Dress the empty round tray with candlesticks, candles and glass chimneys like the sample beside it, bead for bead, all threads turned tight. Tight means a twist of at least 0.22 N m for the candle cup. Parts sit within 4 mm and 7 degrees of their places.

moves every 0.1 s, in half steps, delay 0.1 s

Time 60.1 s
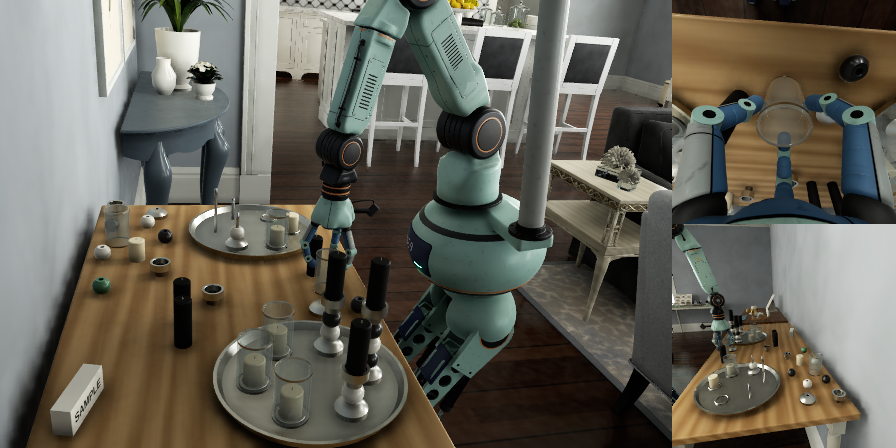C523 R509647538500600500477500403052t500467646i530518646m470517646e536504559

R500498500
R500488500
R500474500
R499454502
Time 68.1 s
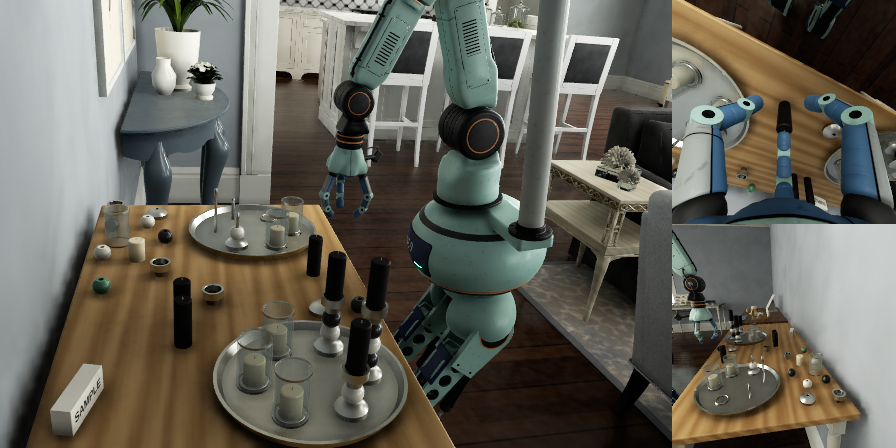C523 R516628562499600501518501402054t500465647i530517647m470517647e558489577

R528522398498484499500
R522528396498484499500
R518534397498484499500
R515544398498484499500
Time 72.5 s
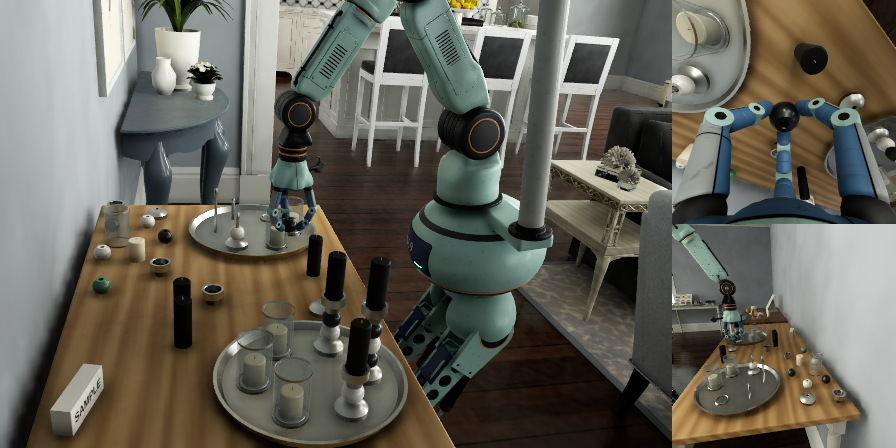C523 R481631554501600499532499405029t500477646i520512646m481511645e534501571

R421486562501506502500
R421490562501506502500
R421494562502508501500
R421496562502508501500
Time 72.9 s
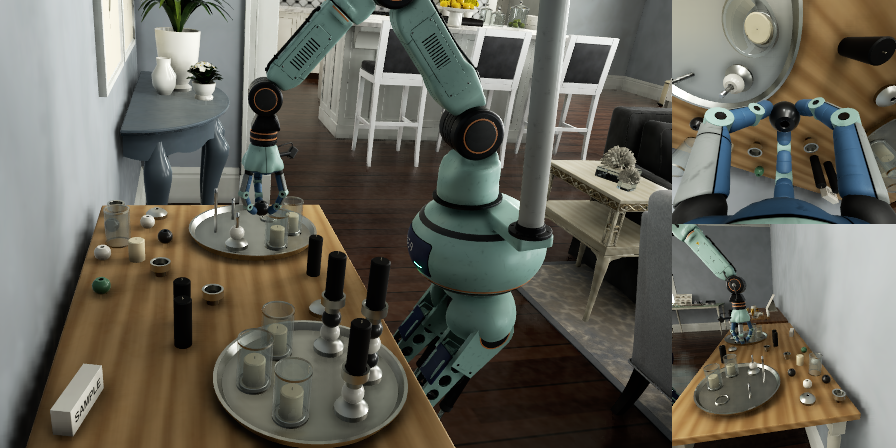C523 R463629568501600499527499404029t500477646i520511646m481511646e526506577

R432498555499506502500
R443502544499506502500
R459506532502508501500
R475510520502506501500
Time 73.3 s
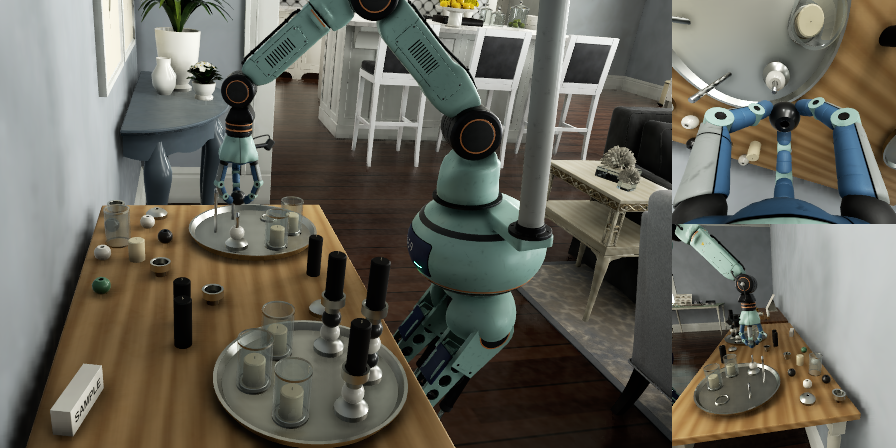C523 R451629579501600499522499402029t500477646i520511646m481511646e519512581

hold
R498500501499502502500
hold
R500500500
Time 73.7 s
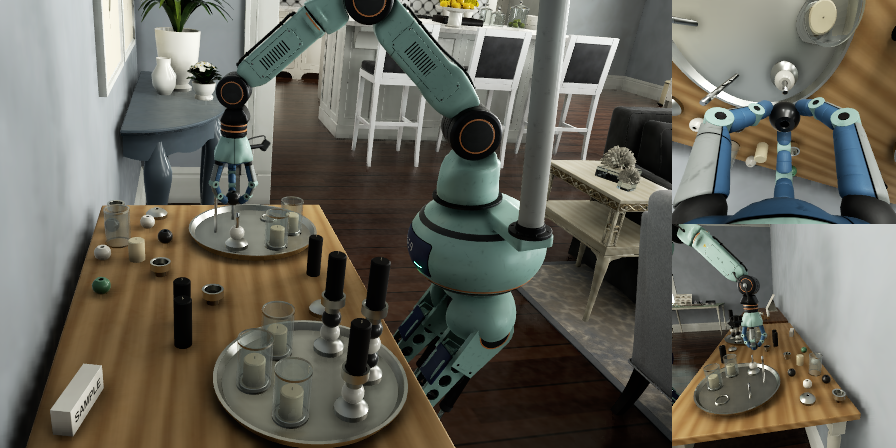C523 R449630580500600499520499402029t500477646i520511646m481511646e518513582

R502502501
R512512508
R521520514502500501500i487492493m510495496
R516522511
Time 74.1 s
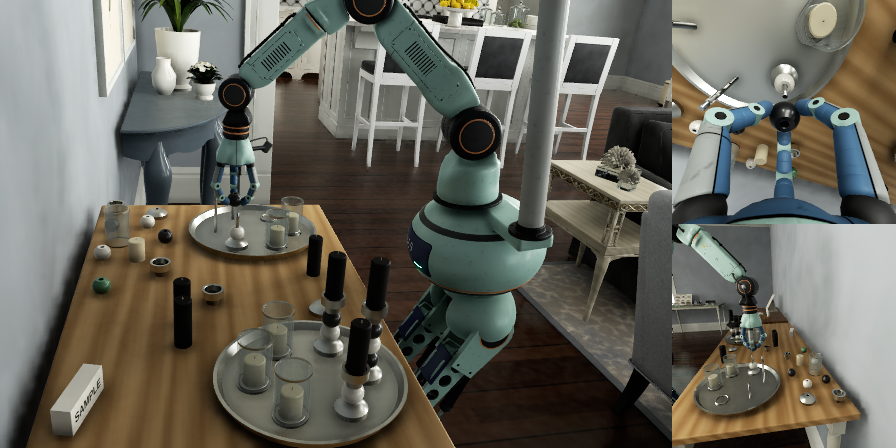C523 R452633581500600500520500402029t500477646i520511646m481511646e518513582

R503520503
R498518499
R499514498
R501514498
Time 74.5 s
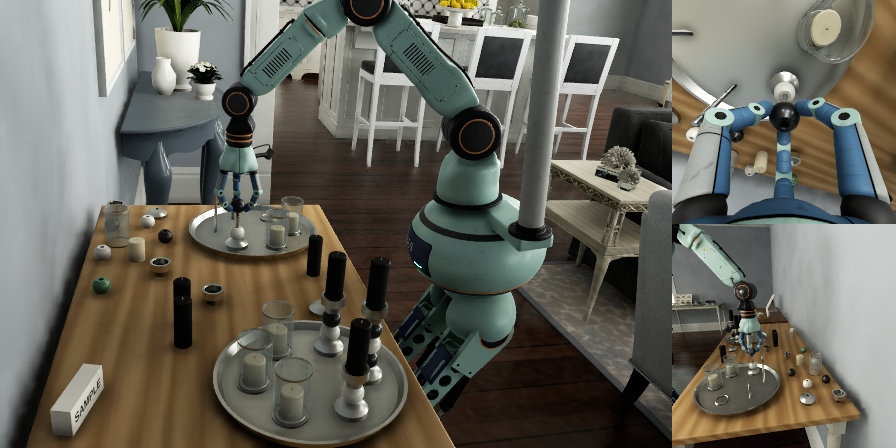C523 R452637582500600500520500402029t500477646i520511646m481511646e517515582

R502516501
R500522500
R500530500
R500532500
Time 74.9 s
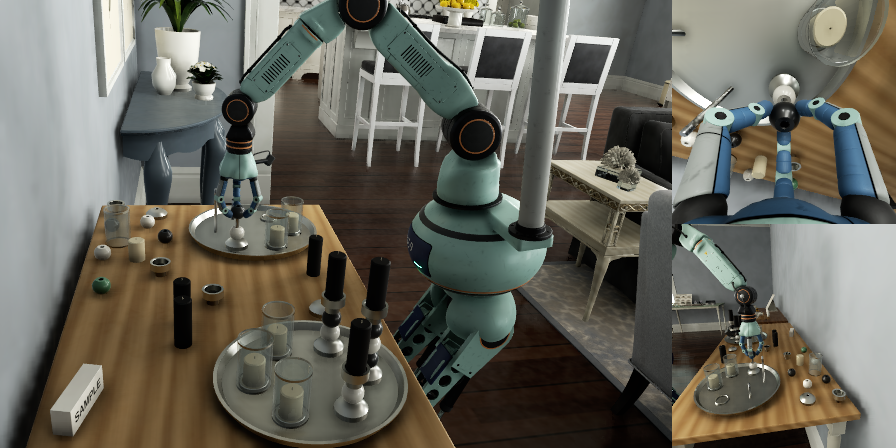C523 R452642582500600500520500402029t500477646i520511646m481511646e514517582

R500528500
R500518500
R500508500
R500502500
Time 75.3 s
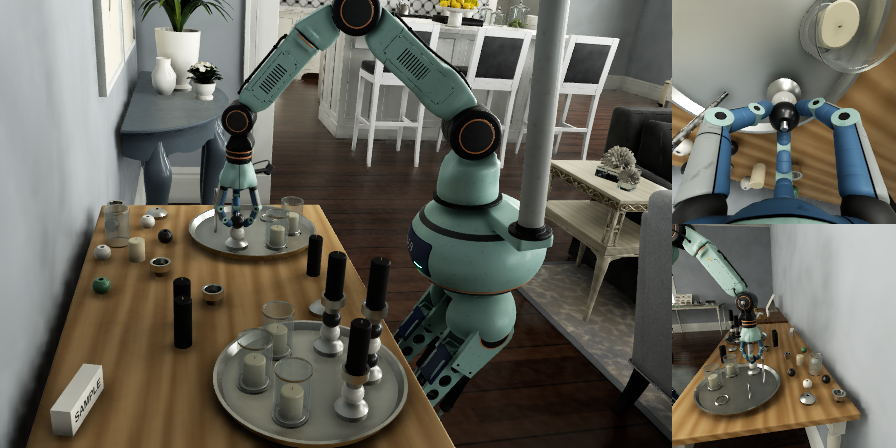C523 R452646582500600500520500402029t500477646i520511646m481511646e512520582

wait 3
Rt500504498i494496497m506498498
Rt500501500i499500500m501500500
Rt500498500i502501500m498501500
Rt500496500i503502500m496502500
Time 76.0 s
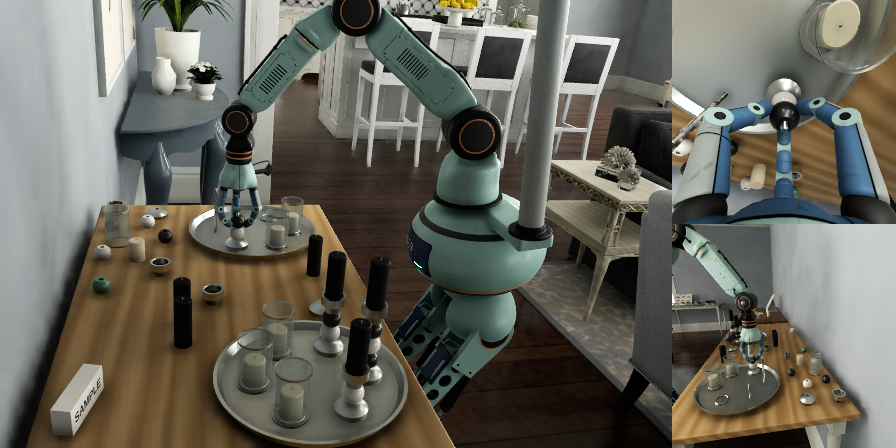C523 R452646582500600500520500402031t500476646i521512646m480511646e512520582

Rt500493500i506503500m493504500
Rt500493500i506503500
Ri504502500
hold
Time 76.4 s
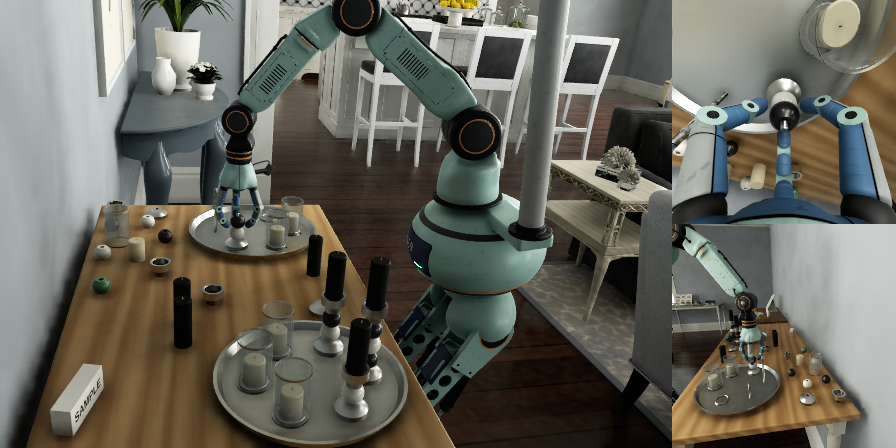C523 R452646582500600500520500402045t500469646i527515646m474515646e512520582

R500490500
R500470500
R500450492
R500436479
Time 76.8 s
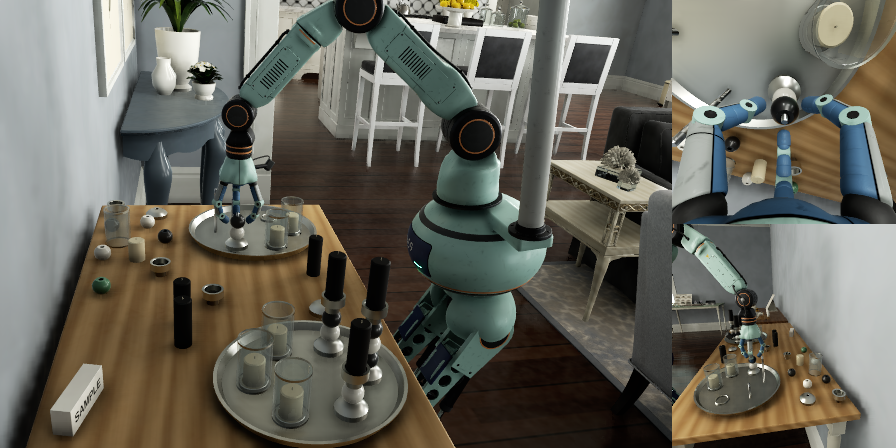C523 R452640581500600500520500402046t500468646i527516646m473515646e515516582

R498434456501502498500t500493500i507504500m493504500
R498448429501504498500
R498466408
R496478399500502500500
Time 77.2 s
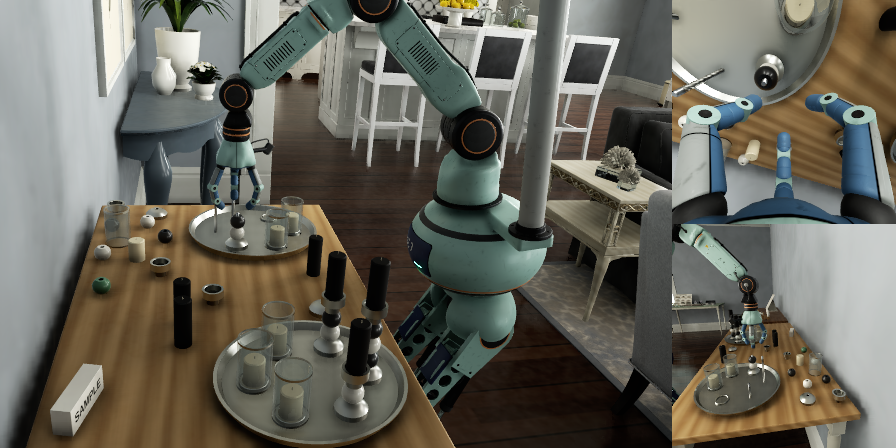C523 R452628567500600500519500402060t500462646i533519646m467519646e520512576

R497490397
R497498397500504500500
R497502397
R496506399
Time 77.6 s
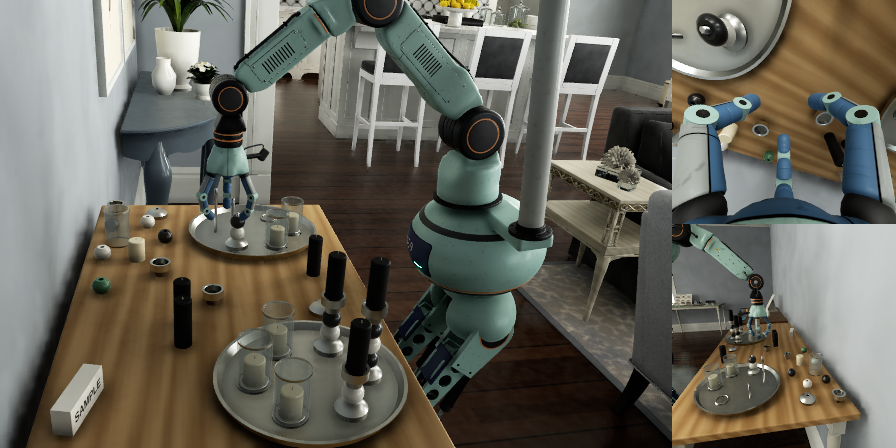C523 R451627544500600501517501401062t500461646i534519646m466519646e520515566

R497516397498502501500
R496522399498504501500
R496536407
R497554424500502500500
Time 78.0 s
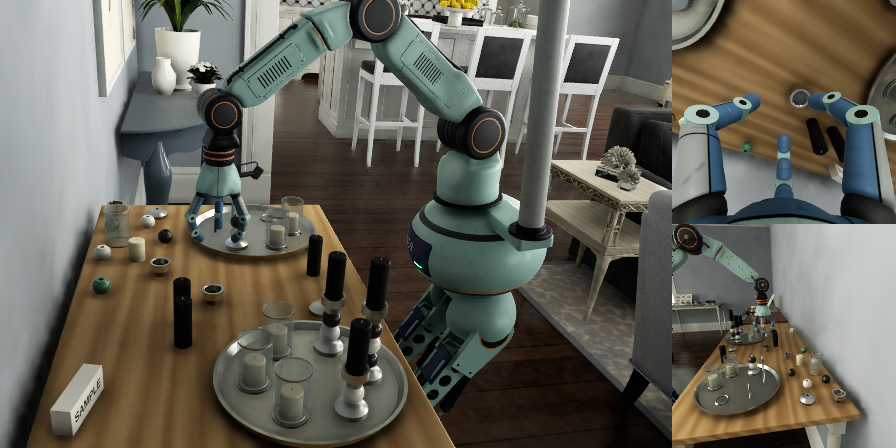C523 R450632522500600501515501401062t500461646i534519646m466519646e517523555

R498568449500502500500
R500574477
R499564496498502501500
R499546502
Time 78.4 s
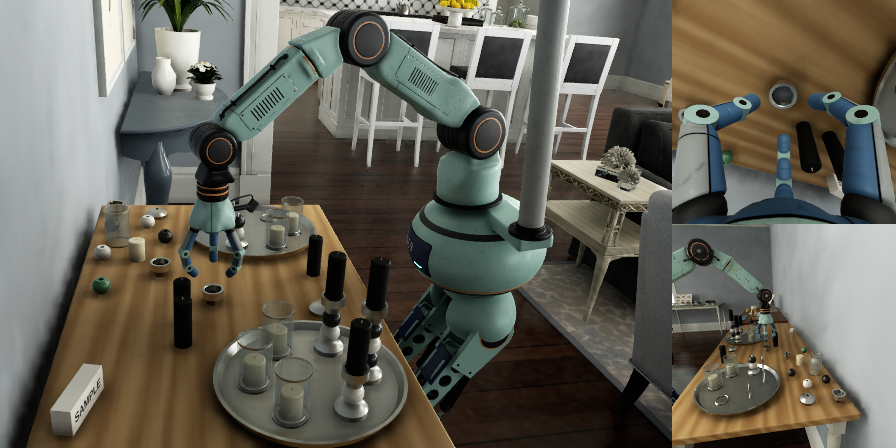C523 R450647515500600501513501401062t500461646i534519646m466519646e512533549

R499524502
R501510502
hold
R500500500
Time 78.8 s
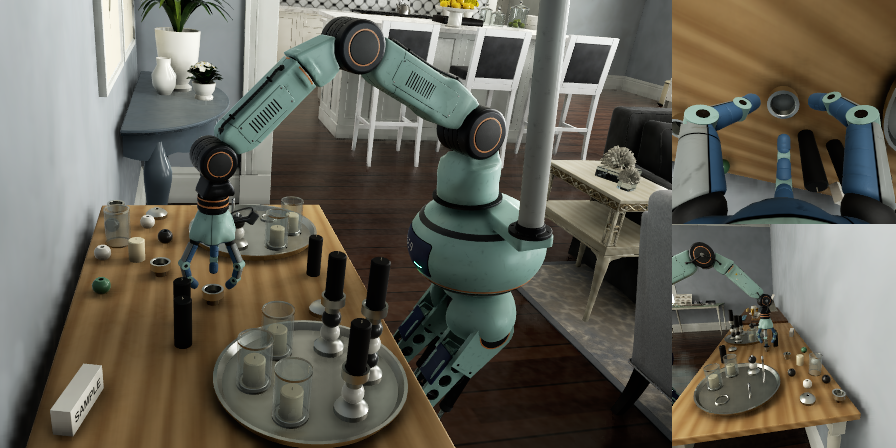C523 R450650515500600500513500401062t500461646i534519646m466519646e511534549

hold
R500506500
R501520502
R501528502
R500530500
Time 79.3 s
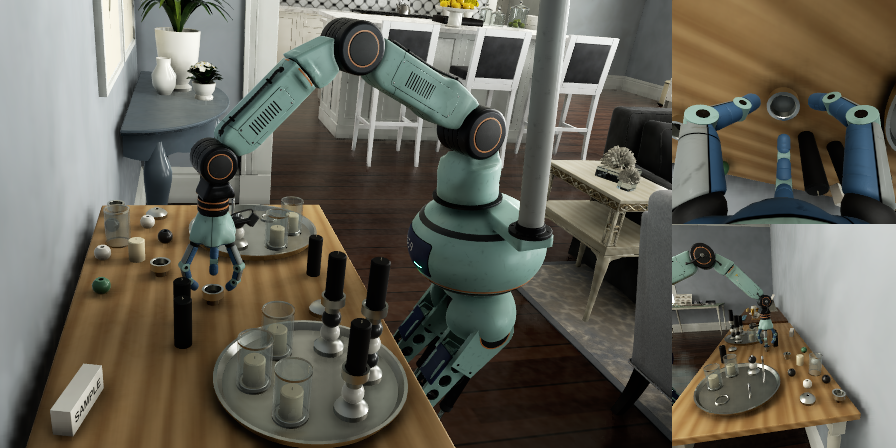C523 R451653516500600500513500401062t500461646i534519646m466519646e510536548

R500526500t500510500i490494500m510494500
R500516500
Rt500511500i490494500m510494500
R500502500t500511501i490494500m511494500
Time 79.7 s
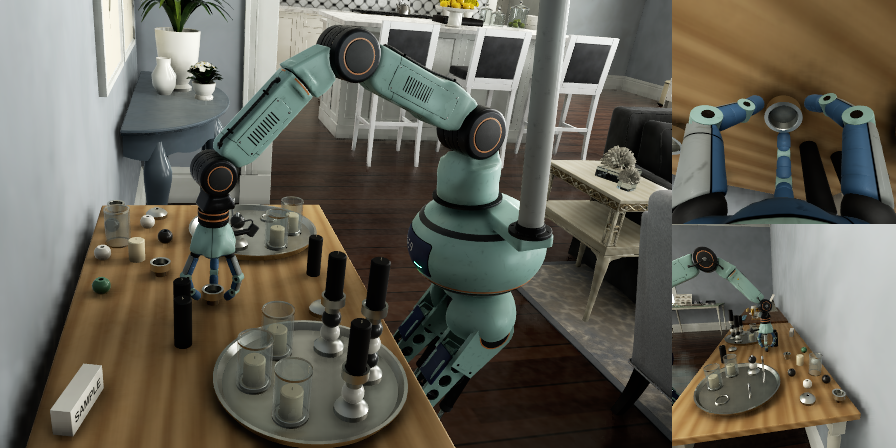C523 R450658516500600500513500401044t500470646i527515646m474515647e509539548

Rt500501500i498499499m502499499
Rt500505498i491495496m509495496
R500502500t500511494i483490491m517490491
Rt500515493i480489490m520488490
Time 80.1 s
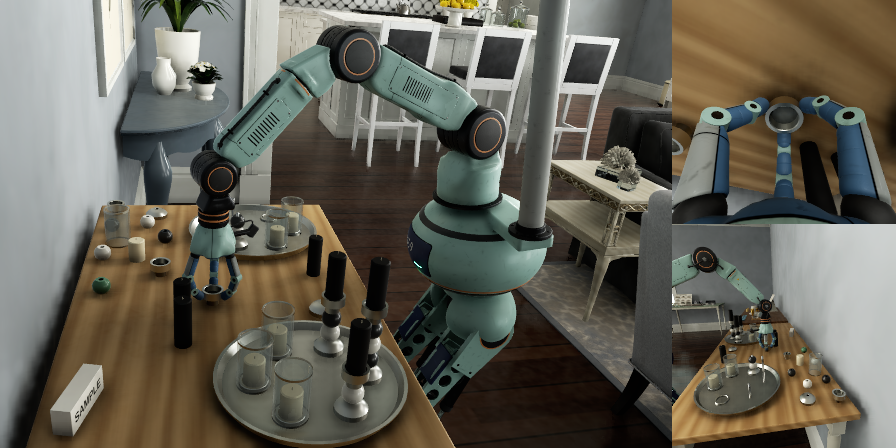C523 R451658516500600500513500401039t500472646i524513646m476513646e509539548

Rm519489491
R500494500500498500500
R500484500500494500500t500513495
R501468504500490500500
